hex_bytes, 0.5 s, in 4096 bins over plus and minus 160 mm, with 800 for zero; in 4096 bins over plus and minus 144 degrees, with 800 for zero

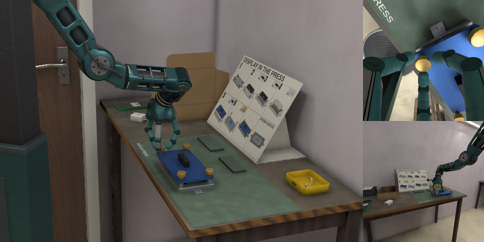R -52 668 1615, 0 100 0, 78 0 -63, 32, tips 0 -24 152, 21 12 152, -21 12 152. Base. Camera 731, 1 34 94, 100 -2 0

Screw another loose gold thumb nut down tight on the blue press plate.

8068027FE7FC8014A6C6880080080080B80E803800800800800800800
